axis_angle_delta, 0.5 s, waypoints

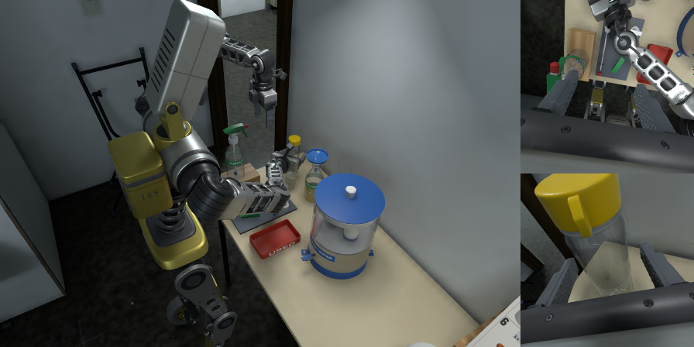R 570 187 117, 78 52 -35, 55 -83 0, 80. L 388 126 404, 1 1 -100, -3 -100 -1, 72. Base. Camera -144 -829 1151, 35 65 -68, 87 -48 -1

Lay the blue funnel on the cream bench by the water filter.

right position: -1.9 -1.4 0.9; rotation: -0.16 0.81 -0.57 0.1
base: 0.0 0.0 0.0
